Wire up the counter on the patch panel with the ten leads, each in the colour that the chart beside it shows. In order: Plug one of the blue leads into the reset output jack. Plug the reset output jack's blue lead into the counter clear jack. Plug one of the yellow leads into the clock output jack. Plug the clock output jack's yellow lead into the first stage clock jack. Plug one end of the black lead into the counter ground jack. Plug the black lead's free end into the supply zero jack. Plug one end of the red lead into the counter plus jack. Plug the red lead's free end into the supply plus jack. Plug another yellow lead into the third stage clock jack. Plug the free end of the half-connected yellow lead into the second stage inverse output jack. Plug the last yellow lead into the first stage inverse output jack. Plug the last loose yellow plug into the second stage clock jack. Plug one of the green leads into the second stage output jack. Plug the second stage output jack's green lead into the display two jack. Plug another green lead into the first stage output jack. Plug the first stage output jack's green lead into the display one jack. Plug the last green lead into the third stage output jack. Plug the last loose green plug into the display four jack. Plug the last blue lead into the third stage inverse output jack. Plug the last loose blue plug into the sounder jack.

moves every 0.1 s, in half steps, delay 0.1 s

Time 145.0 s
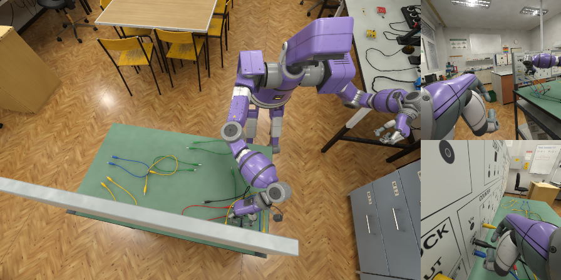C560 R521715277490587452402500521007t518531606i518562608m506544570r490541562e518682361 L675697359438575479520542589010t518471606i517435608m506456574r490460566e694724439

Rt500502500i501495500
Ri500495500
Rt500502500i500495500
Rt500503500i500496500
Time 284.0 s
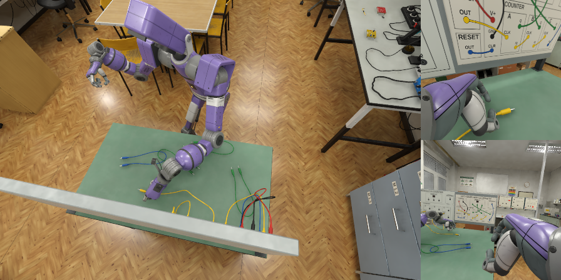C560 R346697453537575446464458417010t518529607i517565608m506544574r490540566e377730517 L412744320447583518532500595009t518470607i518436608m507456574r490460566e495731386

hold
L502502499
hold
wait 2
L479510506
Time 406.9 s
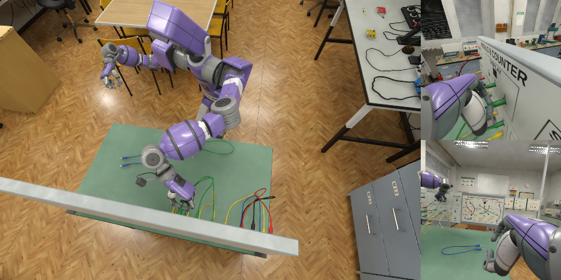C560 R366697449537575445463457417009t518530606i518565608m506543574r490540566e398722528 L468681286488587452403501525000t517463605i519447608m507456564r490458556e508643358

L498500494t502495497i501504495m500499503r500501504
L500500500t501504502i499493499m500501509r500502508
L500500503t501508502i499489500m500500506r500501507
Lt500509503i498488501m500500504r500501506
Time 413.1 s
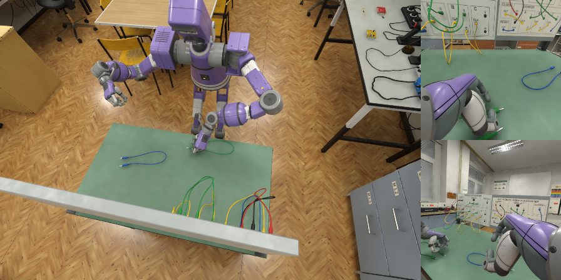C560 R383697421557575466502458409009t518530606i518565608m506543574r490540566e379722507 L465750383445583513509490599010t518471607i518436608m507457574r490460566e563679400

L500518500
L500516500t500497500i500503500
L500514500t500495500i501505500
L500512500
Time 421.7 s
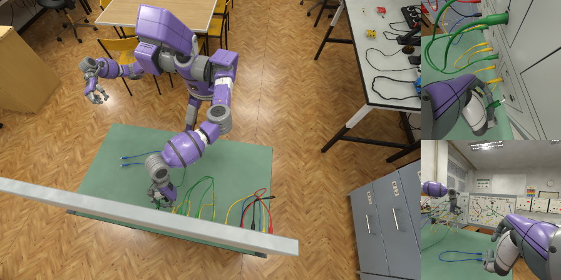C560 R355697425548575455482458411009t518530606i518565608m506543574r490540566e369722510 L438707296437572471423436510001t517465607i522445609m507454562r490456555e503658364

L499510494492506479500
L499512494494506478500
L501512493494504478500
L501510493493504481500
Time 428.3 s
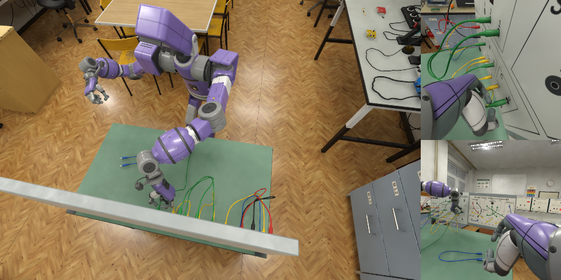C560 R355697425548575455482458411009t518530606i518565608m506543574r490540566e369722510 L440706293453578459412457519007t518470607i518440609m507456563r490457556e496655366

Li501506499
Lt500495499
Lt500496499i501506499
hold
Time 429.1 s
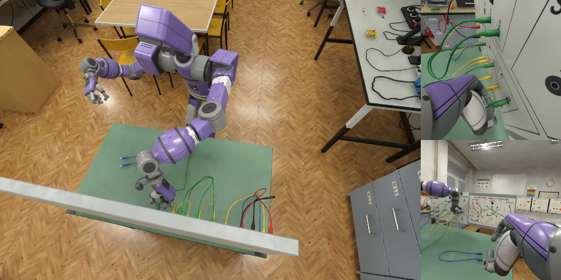C560 R355697425548575455482458411009t518530606i518565608m506543574r490540566e369722510 L440706293453579459412457519000t517464606i519446608m506457574r490459566e496655366

Lt502484490i503516489m500500497
Li504516489m500500497r500500497
L497500493t502484490m500500497r500500497
L496500486m500500497
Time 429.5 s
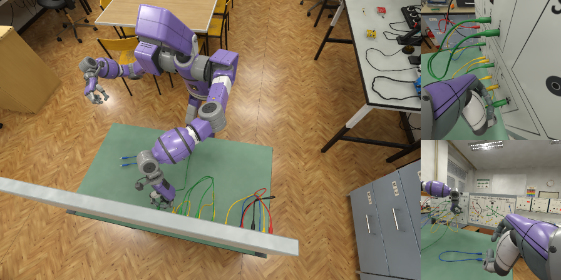C560 R355697425548575455482458411009t518530606i518565608m506543574r490540566e369722510 L440706293453579459412457519000t518463606i519447608m506456570r490459562e496655366

L496498482m500500497r500499497
L495498476
L495500471m500500497r500499497
L494500474
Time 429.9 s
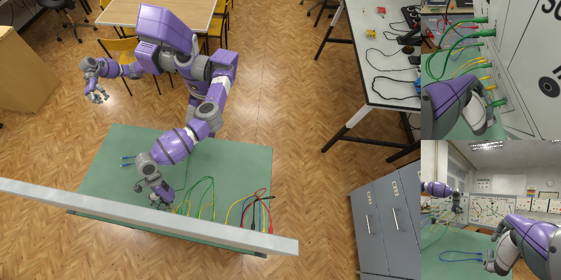C560 R355697426548575454482457411009t518530606i518565608m506543574r490540566e369722510 L439706292454579460411458519000t517462605i519447608m506456567r490458559e494656366

Lm500500497r500499498
hold
hold
L498500487500500500500t502487493i503515491m500499500
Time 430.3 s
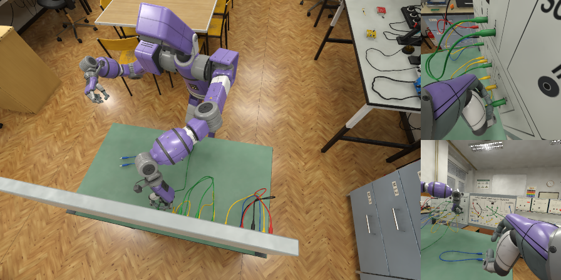C560 R355697426548575454482457411009t518530606i518565608m506543574r490540566e369722510 L439706292454579460411458519000t517462605i519447607m506456564r490457556e492657366

L502500499t501495498i501505496m500500502r500501504
L501500502502500499500t501504500i499493499m500500506r501503507
Lt501508502i499489500m500500510r500501506
Lt501509503i499488501m500500508r500501506
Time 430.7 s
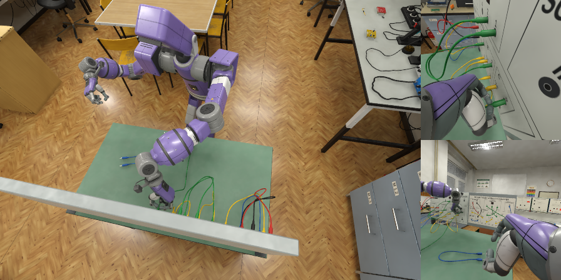C560 R355697425548575455482458411009t518530606i518565608m506543574r490540566e369722510 L439706292454579460411458518000t517464605i519444607m506457567r490460561e494656366

L501498502t500506502i499493501m500500505r500500504
L507492510t500502500i500498500
L513484523m500500501
L523472540i500501500
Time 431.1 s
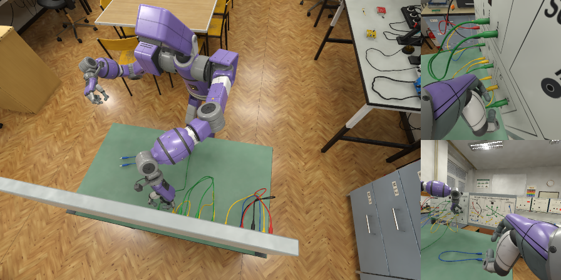C560 R355698425548575455482458411009t518530606i518565608m506543574r490540566e369722510 L440705293454579460411458518010t518471607i518435608m506457574r490460566e495656366

L533466560502502499500e567462501
L535480583509516496500e578462505
L534502601519532493500e582478505
L534518605527544492500e580492506
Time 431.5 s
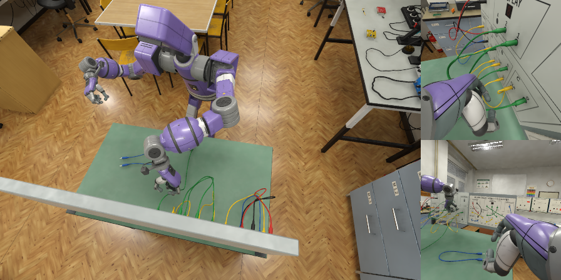C560 R355697425548575455482458411009t518530606i518565608m506543574r490540566e369722510 L446700309452581467412459524010t518471607i518436608m506457574r490460566e509649366

L533522602531552490500
L528524591531558492500
L521526576531562494500
L517528565530564497500
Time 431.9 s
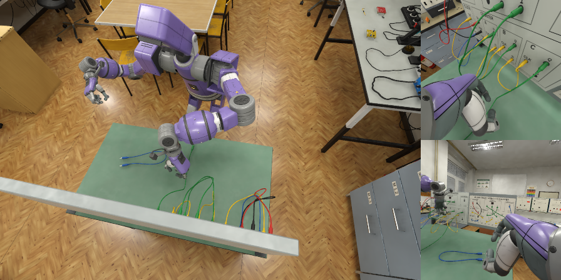C560 R355697425548575455482458411009t518530606i518565608m506543574r490540566e369722510 L452706333452587508426455550010t518471607i518436608m506457574r490460566e527650368

L515528555526562499500
L511528548526562503500e525522501
L509528542525562506500e521520501
L507526539521564508500
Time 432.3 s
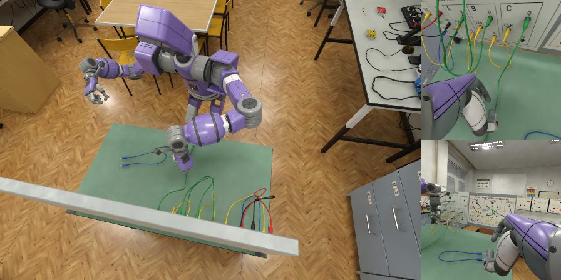C560 R355698425548575455482458411009t518530606i518565608m506543574r490540566e369722510 L455711343461583540451444567010t518471607i518436608m506457574r490460566e532654368

L506524535519562511500
L504528531518562514500
L503530530517562516500
L504530527516562519500
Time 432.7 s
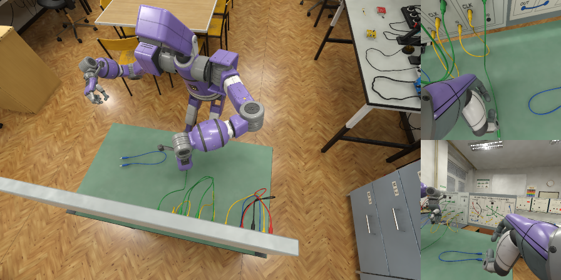C560 R355697425548575455482458411009t518530606i518565608m506543574r490540566e369722510 L457717352479573565490432573010t518471607i518436608m506457574r490460566e534660368

L503528525515560522500e504528498
L501526526512560525500e502524499
L501528526511560528500
L502528523507558530500
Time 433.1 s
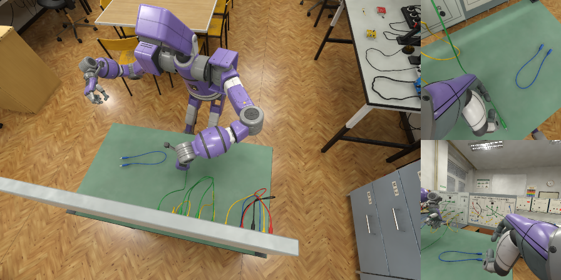C560 R355697425548575455482457411009t518530606i518565608m506543574r490540566e369722510 L458722358500565576533428561010t518471607i518436608m506457574r490460566e535666367

L502528523506558532500
L502526523506556535500
L502528523504554536500
L504528522501552539500
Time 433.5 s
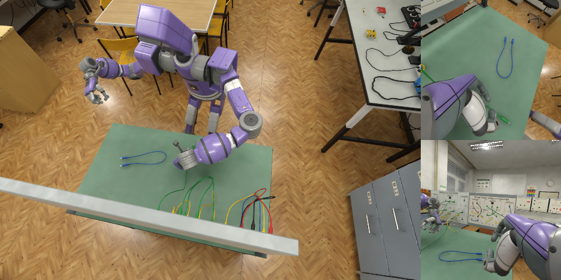C560 R355698425548575455482458411009t518530606i518565608m506543574r490540566e369722510 L459728363517563575571439536010t518471607i518436608m506457574r490460566e535674367

L504528522498550543500
L505530524496550544500e510530506
L508530525495548545500e510528506
L508532525494546547500
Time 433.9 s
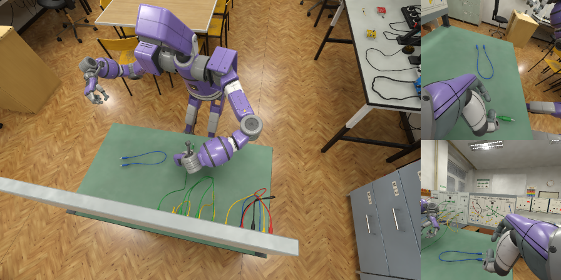C560 R355698425548575455482458411009t518530606i518565608m506543574r490540566e369722510 L460735368523572566594465505010t518471607i518436608m506457574r490460566e537682368

L508534527494542547500
L510534526493534541500
L510528522492526530500
L504516514495514518500
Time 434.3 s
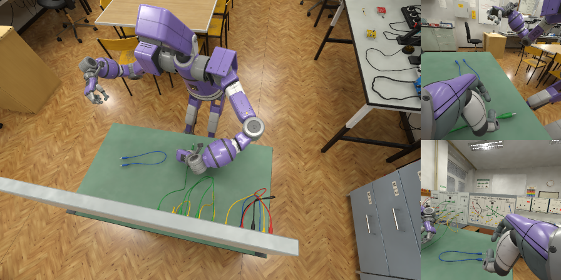C560 R355697425548575455482458411009t518530606i518565608m506543574r490540566e369722510 L461742373516581556598495479010t518471607i518436608m506457574r490460566e540689371

L500506504
hold
hold
L507510519502500499500
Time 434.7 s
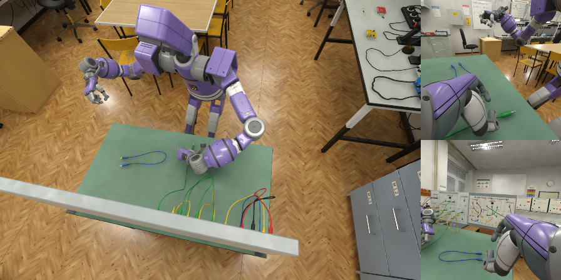C560 R355697425548575455482458411009t518530606i518565608m506543574r490540566e369722510 L461743374514583554597500475010t518471607i518436608m506457574r490460566e541691372

L511522537
L513530541
L512532534
L508528521
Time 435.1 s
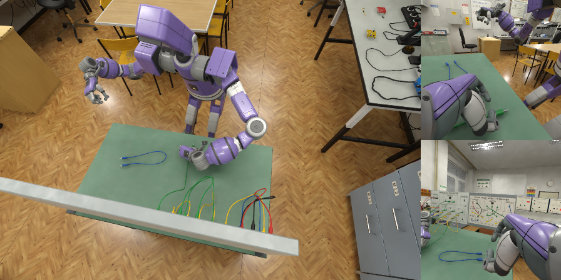C560 R355697425548575455482458411009t518530606i518565608m506543574r490540566e369722510 L463748381514582555597500475010t518471607i518436608m506457574r490460566e544692374

L502524510e501502502
L500520504
L500518500t500497500i500503500
L500514500t500495500i501505500
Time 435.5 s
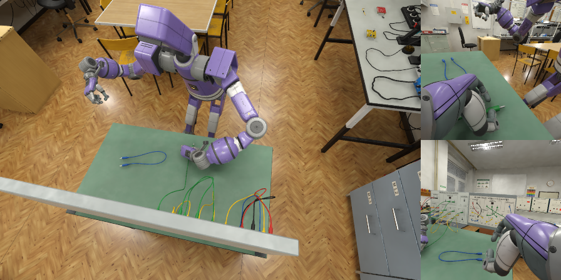C560 R355697425548575455482458411009t518530606i518565608m506543574r490540566e369722510 L464753383514582555597500475010t518471607i518436608m506457574r490460566e545694375

L500510500
L500506500i501505500
L500504500t500498500i500505500
L500502500i500505500
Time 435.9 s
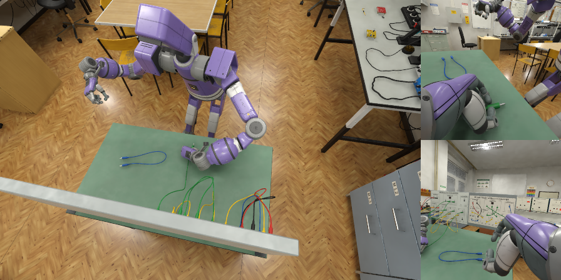C560 R355697425548575455482458411009t518530606i518565608m506543574r490540566e369722510 L464755383514582555597500475002t518466607i519441608m506457574r490460566e544695375

L500504500t499498500i500505500
L500506500t500499498i501503498
Lt501493495i502508495m500500497r500500497
L502496499t501485492i503514491
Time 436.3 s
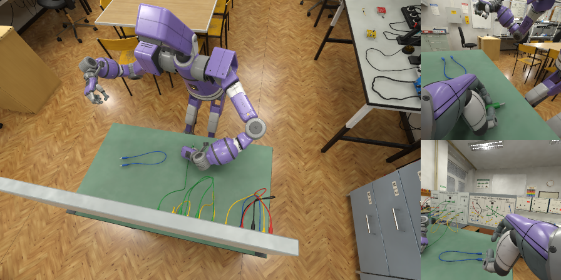C560 R355697425548575455482458411009t518530606i518565608m506543574r490540566e369722510 L464756383514582555597500475001t518466606i519444608m506456574r490460566e544695375

L502488499t501484491i502515490m500500497r500500497
L500488500m500500497r500500497
Li503515490m500500497r500500497
Lm500500497
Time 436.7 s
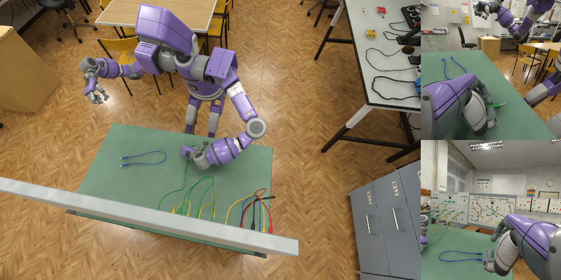C560 R355697425548575455482458411009t518530606i518565608m506543574r490540566e369722510 L464754383514582555597500475000t518466607i520444608m506456570r490460562e545694375

Lt502484491m500500497r500500497
hold
Lm500500497r500499497
hold
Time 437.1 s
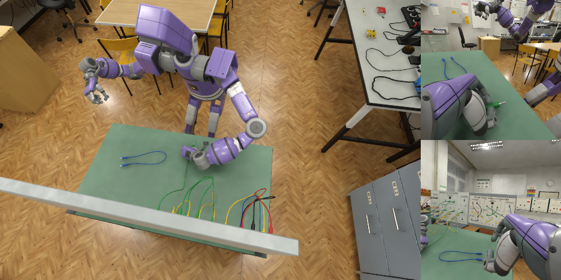C560 R355697425548575455482458411009t518530606i518565608m506543574r490540566e369722510 L464754383514582555597500475000t518465606i519444608m506456567r490460559e545694375

Lm500500497r500499498
hold
hold
Lm500499499r500498499
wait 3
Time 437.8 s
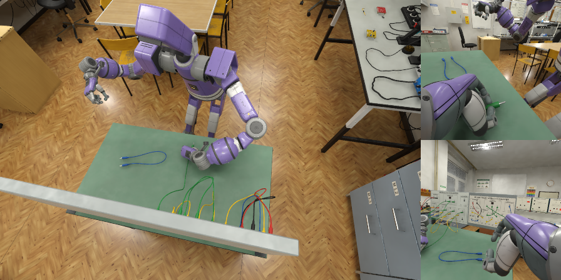C560 R355697425548575455482458411009t518530606i518565608m506543574r490540566e369722510 L464754383514582555597500475000t518465606i519445608m506455563r490457556e545694375

hold
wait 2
L501476502501498502500t501482490i504517488
L503448501503498501500t501482489
L502416499503498501500i504518487
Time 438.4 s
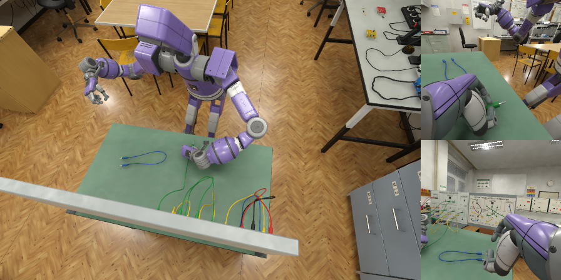C560 R355698425548575455482458411009t518530606i518565608m506543574r490540566e369722510 L464751383513582555597501476000t518465606i519444608m506455563r490457555e545694375

L501390497e515452495
L501370497
L501366497
L501362497
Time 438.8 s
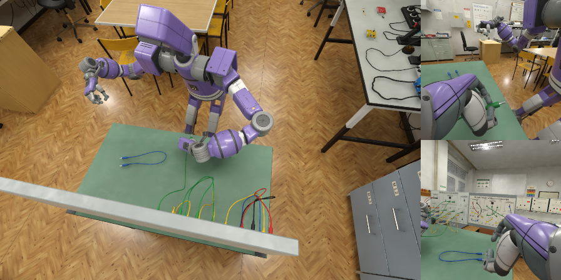C560 R355698425548575455482458411009t518530606i518565608m506543574r490540566e369722510 L465727383512582556597501477000t518465606i519444608m506455563r490457555e549685375

L501362497e497450493
L500364496e491448491
L502372490501496497500e487452491
L515398457502480481500e490458494
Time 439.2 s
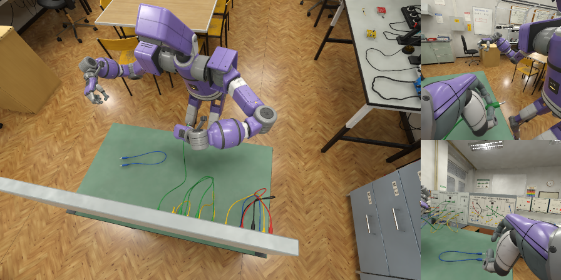C560 R355698425548575455482458411009t518530606i518565608m506543574r490540566e369722510 L465697382512582556597501477000t518465606i519444608m506455563r490457555e549674374

L530434424504460467500e495460498
L534460413504448461500e504464505
L534474422503444459500
L531484434504442461500
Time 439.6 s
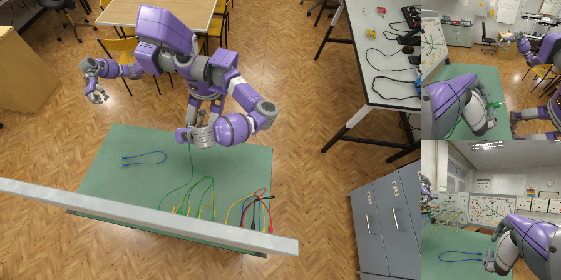C560 R355698425548575455482458411009t518530606i518565608m506543574r490540566e369722510 L471684368513578562598479506000t518465606i519444608m506455563r490457555e548666373

L528486442503440463500
L529492449502440466500
L529492449502438466500
L527492454501438469500
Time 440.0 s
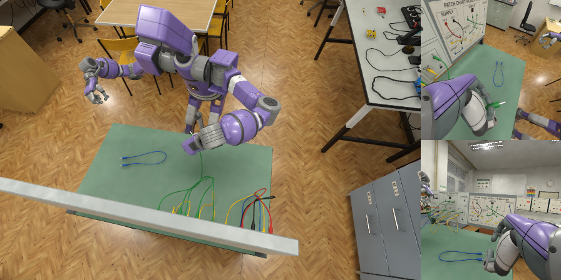C560 R355697425548575455482458411009t518530606i518565608m506543574r490540566e369722510 L477681356504573568577454545000t518465606i519444608m506455563r490457555e550661375

L527494459500438471500e512480512
L527494459499434474500e512478512
L526494461498434477500e512482512
L526496461497436479500e509484509
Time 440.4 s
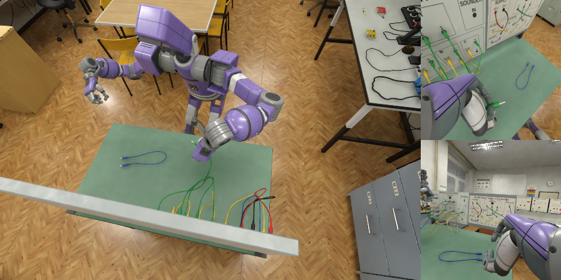C560 R355697425548575455482458411009t518530606i518565608m506543574r490540566e369722510 L482679347486573567537442572000t518465606i519444608m506455563r490457555e552657377

L526496461495436480500
L526496461493432481500
L524496462492434484500
L523496460491434486500
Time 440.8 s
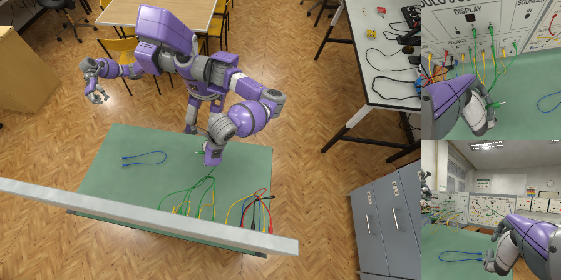C560 R355697425548575455482458411009t518530606i518565608m506543574r490540566e369722510 L487678338467579552490442581000t518465606i519444608m506455563r490457555e554654379

L522498458491432486500
L522500457490432489500
L522502452487432491500
L521502446483434492500e489488496
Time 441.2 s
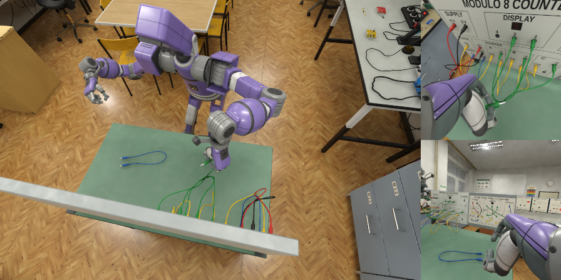C560 R355697425548575455482458411009t518530606i518565608m506543574r490540566e369722510 L493678326453585523443451566000t518465606i519444608m506455563r490457555e553653379

L522504439483432492500e483488492
L519508429482434495500e473488486
L518512416480436496500
L515514411480442496500
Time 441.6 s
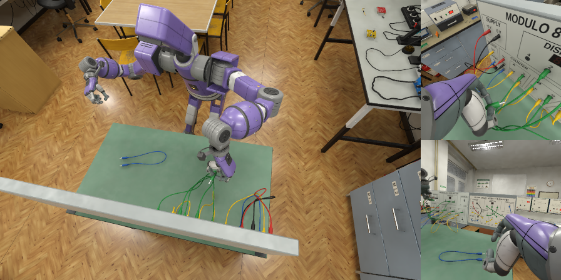C560 R355697425548575455482458411009t518530606i518565608m506543574r490540566e369722510 L497679312453588492418460540000t518465606i519444608m506455563r490457555e550651377

L512516413483452497500
L508516419486464498500
L505514431488474499500
L499508441493486499500
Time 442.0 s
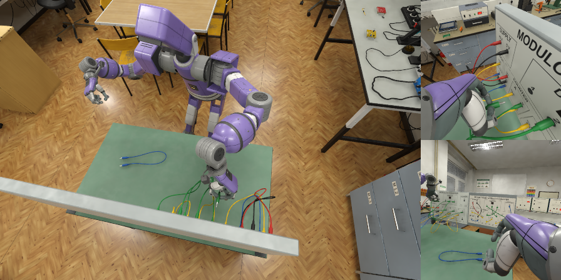C560 R355698425548575455482458411009t518530606i518565608m506543574r490540566e369722510 L500682294461587469408465516000t518465606i519444608m506455563r490457555e540651372

L493504452
L493502466t500482489
L494500478
L497500488
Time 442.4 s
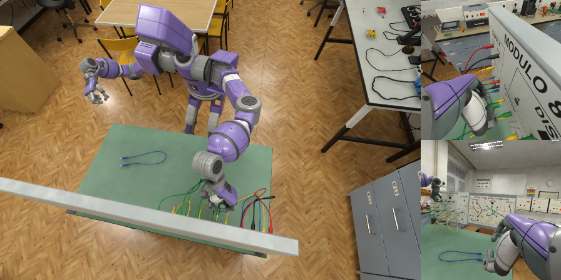C560 R355698425548575455482458411009t518530606i518565608m506543574r490540566e369722510 L499683284463586466407465513000t517465606i519444608m506455563r490457555e530651368

L497500495
hold
hold
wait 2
L496494497
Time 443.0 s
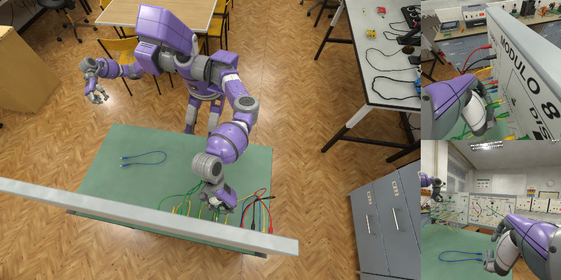C560 R355697425548575455482458411009t518530606i518565608m506543574r490540566e369722510 L499683283463586465407465513000t517465606i519444608m506455563r490457555e528651368

L494490496500502500500
L491488495499504498500
L491490495501504497500
L494494492
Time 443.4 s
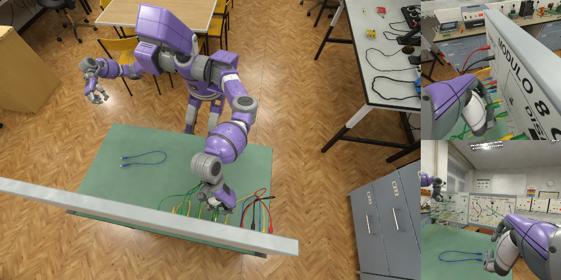C560 R355697425548575455482458411009t518530606i518565608m506543574r490540566e369722510 L498682282463586466407466515000t517465606i519444608m506455563r490457555e526650368

L495498489
L497500488
L498500490
L498500492498500501500
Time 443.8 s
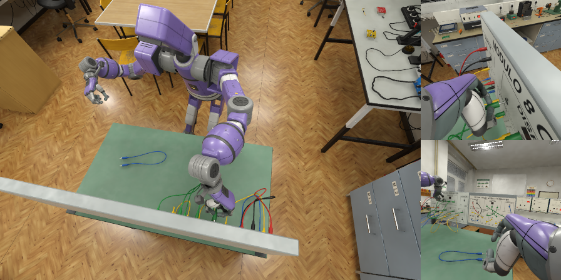C560 R355697425548575455482458411009t518530606i518565608m506543574r490540566e369722510 L497681280463587467407466515000t517465606i519444608m506455563r490457555e521650367

L499500494496498502500
hold
L501498497
hold
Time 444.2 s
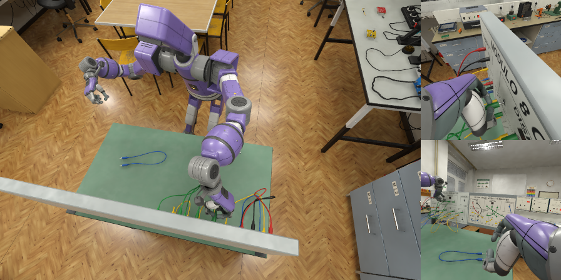C560 R355697425548575455482458411009t518530606i518565608m506543574r490540566e369722510 L496681279463586465407466515000t516465606i519444608m506455563r490457555e520650367

L499500498
Lt502483490i504519485
hold
hold
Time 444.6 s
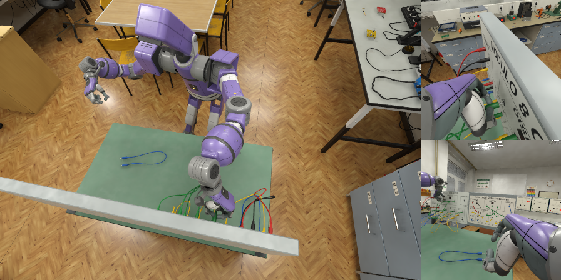C560 R355697425548575455482458411009t518530606i518565608m506543574r490540566e369722510 L496681279463586465407466515000t516465606i519444609m506455563r490457555e520650367

hold
hold
L499500494496498500500
L497500488489498501500t503479487i505522482
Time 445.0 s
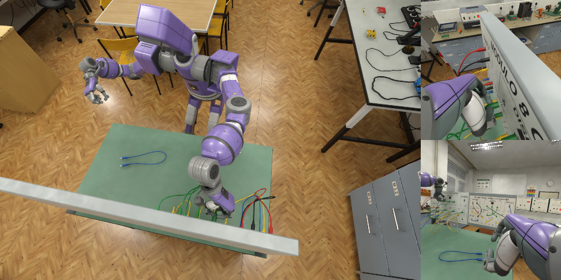C560 R355697425548575455482458411009t518530606i518565608m506543574r490540566e369722510 L496681279463586465407466515000t516465606i519444608m506455563r490457555e520650367

L495500485487496502500t503478486i505523481
L496502482489496501500t504478486e499494503
L497500488492498502500i505523480e500494500
hold
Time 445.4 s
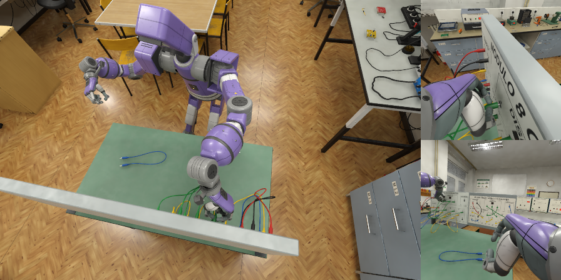C560 R355697425548575455482458411009t518530606i518565608m506543574r490540566e369722510 L496681277464583457407467515000t514464606i519444609m506455563r490457555e521650367

hold
L498498492500500500500
hold
hold
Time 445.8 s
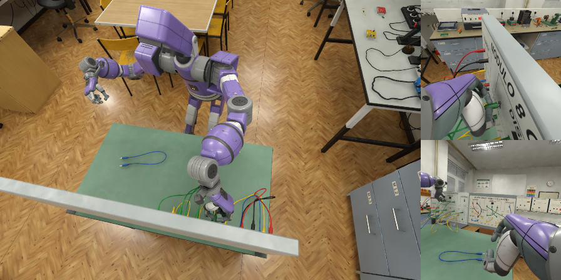C560 R355697425548575455482457411009t518530606i518565608m506543574r490540566e369722510 L496681276463582457407467515000t514464606i519444609m506455563r490457555e522650367

hold
hold
L499500498t504486493i503516489
L500500500t501498499i501503499
Lt500501500i500499500
